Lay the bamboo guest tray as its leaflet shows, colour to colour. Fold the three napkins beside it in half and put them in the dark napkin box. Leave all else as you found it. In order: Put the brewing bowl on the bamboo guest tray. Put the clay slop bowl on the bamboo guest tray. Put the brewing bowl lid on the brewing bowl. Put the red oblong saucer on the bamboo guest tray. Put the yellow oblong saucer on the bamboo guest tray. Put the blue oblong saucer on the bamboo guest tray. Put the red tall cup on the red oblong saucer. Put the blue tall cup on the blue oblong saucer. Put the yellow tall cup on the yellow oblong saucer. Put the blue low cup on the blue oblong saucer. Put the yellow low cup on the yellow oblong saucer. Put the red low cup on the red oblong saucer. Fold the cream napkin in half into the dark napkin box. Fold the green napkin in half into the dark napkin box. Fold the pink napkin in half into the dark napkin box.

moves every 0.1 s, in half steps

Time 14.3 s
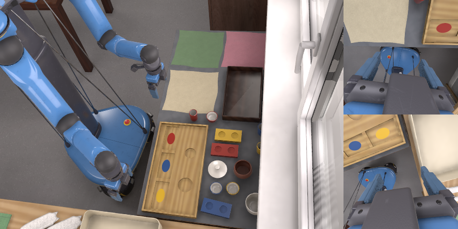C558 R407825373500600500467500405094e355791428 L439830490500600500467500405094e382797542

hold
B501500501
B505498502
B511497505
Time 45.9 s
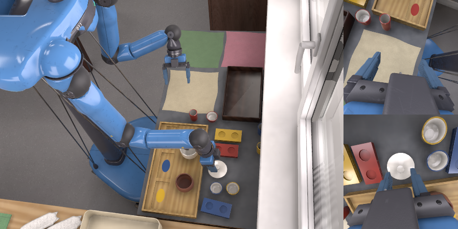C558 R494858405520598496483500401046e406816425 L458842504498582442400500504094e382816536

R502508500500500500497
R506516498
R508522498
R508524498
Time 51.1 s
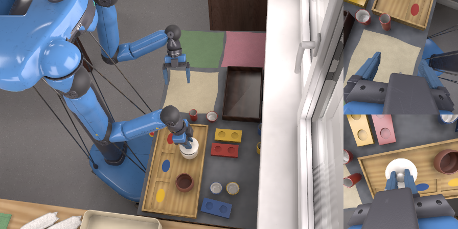C558 R469845424521598496483500401020e383818430 L458842504498582442400500504094e382816536

hold
R500502502
hold
R500500500
hold
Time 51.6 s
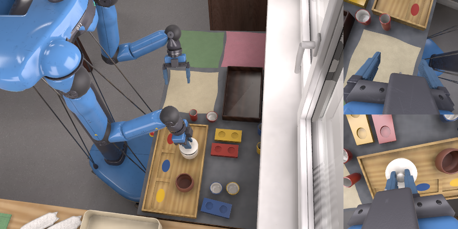C558 R468846425520598496484500401020e382818430 L458842504498582442400500504094e382816536

R498504500
R500508500
R500510500
R500512500
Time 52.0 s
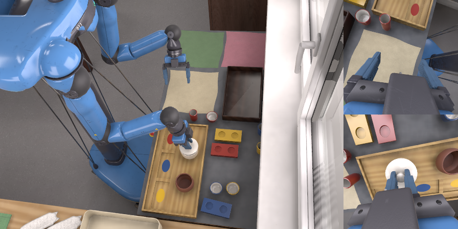C558 R468848425520598497484500401020e382818430 L458842504498582442400500504094e382816536

R500510500
R500508500
R500506500
R498504500
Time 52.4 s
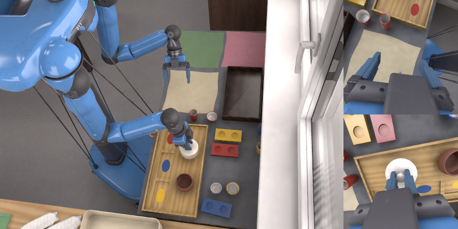C558 R468850425520598497484500401020e381818430 L458842504498582442400500504094e382816536

R498502500
hold
R500500500
hold
R500500500500500500540
R500500500500500500540
R500500500500500500540
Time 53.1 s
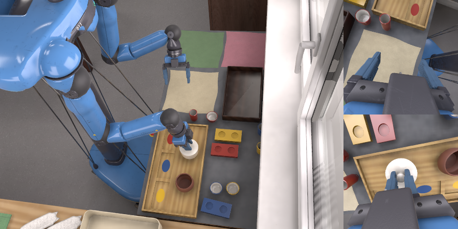C558 R468850425520598497484500401023e381818430 L458842504498582442400500504094e382816536

R500500500500500500540
R500500500500500500528
hold
R500500500
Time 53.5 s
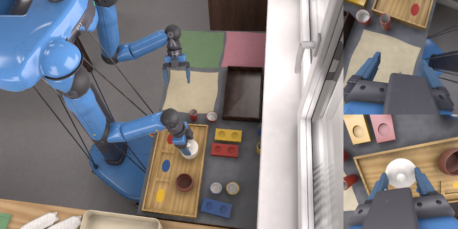C558 R468851425520598497484500401065e381818430 L458842504498582442400500504094e382816536

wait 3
R500494500
R500486500
R502474500
R508468500
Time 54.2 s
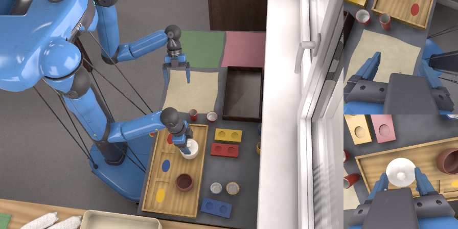C558 R468847425520598497484500401065e382818430 L458842504498582442400500504094e382816536

R524474503500500504500
R540486504500500506500
R558496505500500508500
R570502504503500512500
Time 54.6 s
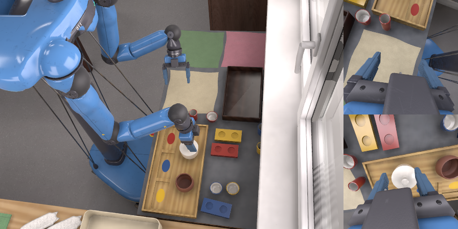C558 R477844425516599497484500401065e394818430 L457842504498582442400500504094e382816536

R576508504503500512500
R578516504503500512500
R574524504503500512500
R570530502501500510500
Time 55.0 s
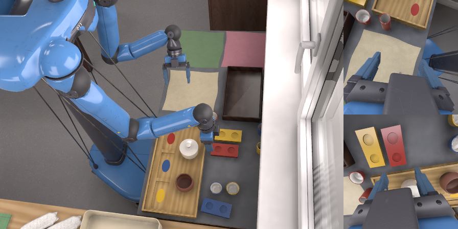C558 R494848426506600499483500401065e414813429 L458842504498582443400500504094e382816536

R560534501501500510500
R548534501502500508500
R532536500502500504500
R518538501
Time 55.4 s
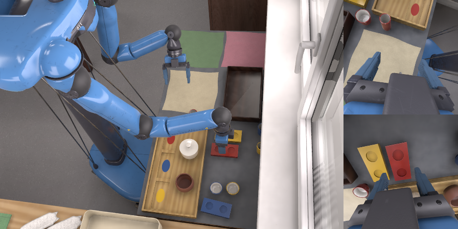C558 R505856426500600500483500401065e426808429 L458842504498582443400500504094e382816536

R506536500
R500534500
R500528500
R500518500
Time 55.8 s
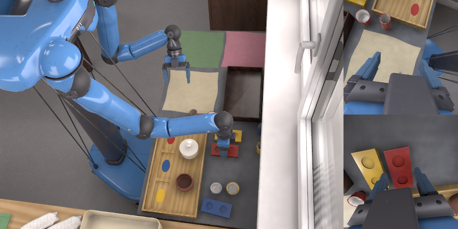C558 R506863426500600500483500401065e426808429 L458842504498582442400500504094e382816536

hold
hold
hold
R500504500
